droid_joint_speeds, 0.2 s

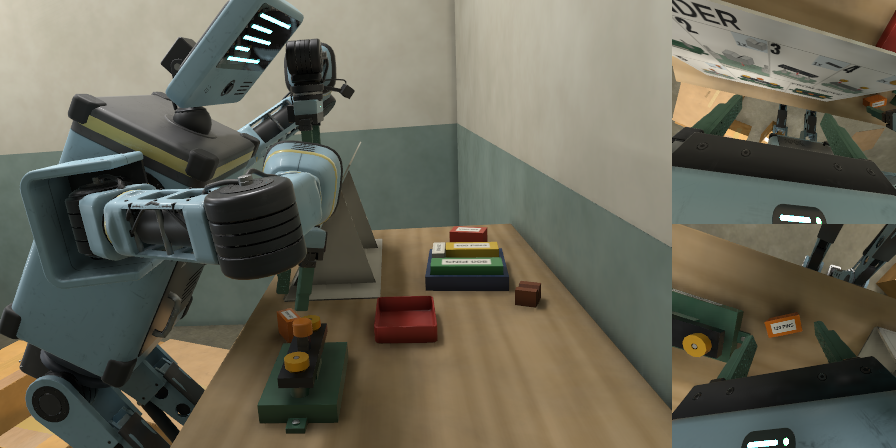R joints 124 40 -87 133 -72 97 -116, 316 -158 934, -19 -11 -98, -50 87 0, 81. L joints 150 44 -76 125 129 -104 88, 324 170 1123, 0 0 -100, 0 -100 0, 110. Torso joints 370. Base. Camera 493 -1008 1261, -11 97 -24, 99 9 -8

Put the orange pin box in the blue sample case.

[-0.14, 0.05, -0.09, 0.07, -0.20, -0.06, 0.00, 0.26, 0.00, 0.00, 0.00, 0.00, 0.00, 0.00, 0.00, 0.00, 0.000, 0.000, 0.000, 0.00]
